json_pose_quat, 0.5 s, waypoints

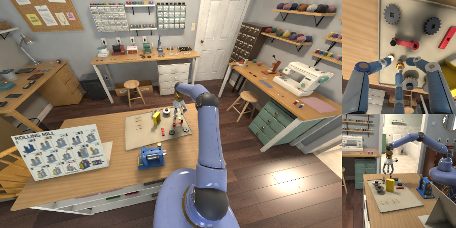R 661 -37 110, 0 0 -100, 24 97 0, 38, tips 0 -28 146, 23 13 146, -24 13 146. Base. Camera 19 137 784, 69 -12 -72, -17 -98 0
{"arm": {"position": [0.661, -0.037, 0.110], "rotation": [0.001, 0.122, 0.992, 0.000], "gripper": 0.038, "thumb": [0.000, -0.028, 0.146], "index": [0.023, 0.013, 0.146], "middle": [-0.024, 0.013, 0.146]}, "base": [0.000, 0.000, 0.000]}

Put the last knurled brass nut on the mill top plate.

{"arm": {"position": [0.694, -0.061, 0.064], "rotation": [-0.001, -0.016, 1.000, 0.000], "gripper": 0.036, "thumb": [0.000, -0.026, 0.147], "index": [0.023, 0.013, 0.147], "middle": [-0.023, 0.013, 0.147]}}
